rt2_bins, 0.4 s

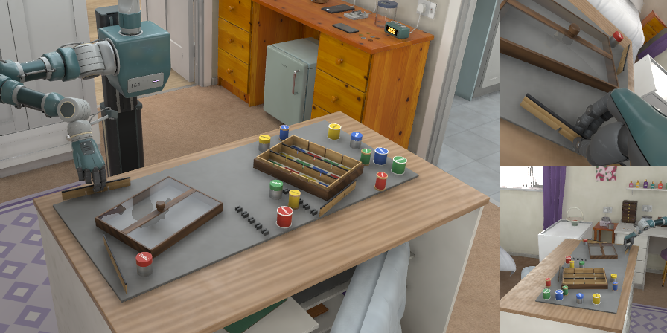R 486 -313 981, -1 0 -100, 100 -6 -1, 0, tips 15 39 124, 23 53 125, 6 52 125, -10 41 57, -22 41 52. Base. Camera 1870 -754 1913, -70 49 -52, 55 83 4

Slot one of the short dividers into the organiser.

0 128 128 151 128 128 128 255 128 128 128 128 128 128 128 128 128 128 129 127 128 128 128 128 128 128
